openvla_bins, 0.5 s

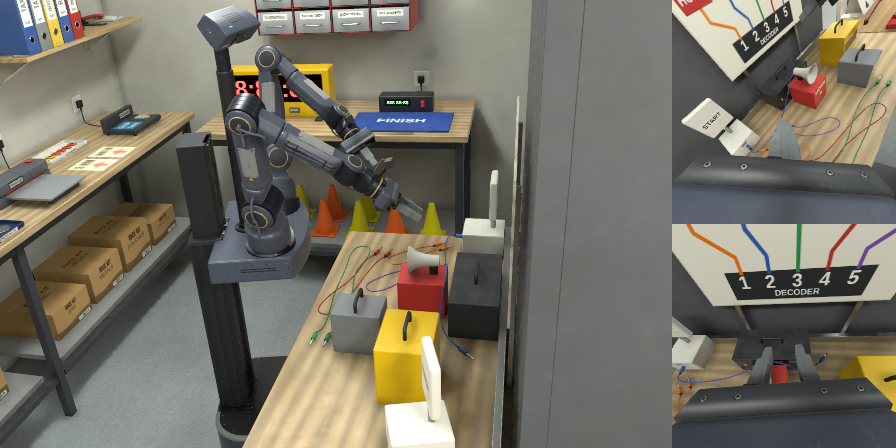R 223 -29 1826, 85 52 10, -17 45 -88, 32. L 126 -200 2196, 54 74 -39, -83 55 -10, 0. Base. Camera 1957, -8 -89 -45

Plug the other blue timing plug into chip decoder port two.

128 128 128 128 128 128 74 178 190 77 134 168 144 0 128 128 128
